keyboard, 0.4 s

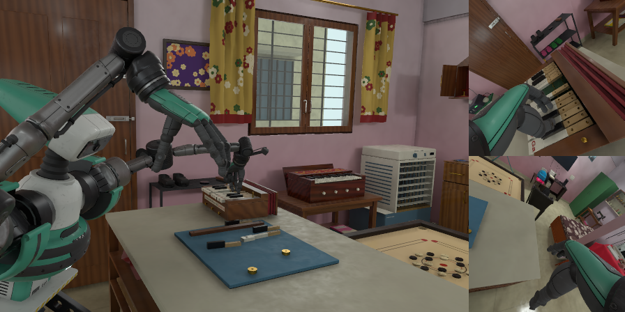R -76 108 645, 0 100 0, 100 0 -7, 96, tips 15 -12 123, 21 106 124, 4 106 125, -13 107 122, -28 104 102. L 15 352 1549, 2 100 2, 46 1 -89, 19, tips 15 -30 125, 24 -64 126, 7 -64 126, -10 -41 61, -22 -40 55. Base. Camera 466, 0 13 99, 100 -2 0

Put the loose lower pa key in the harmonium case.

L> d19 r3 s81 q1 x1 thumb 0 -1 0 index -1 1 0 ring 0 0 2 little 1 1 3
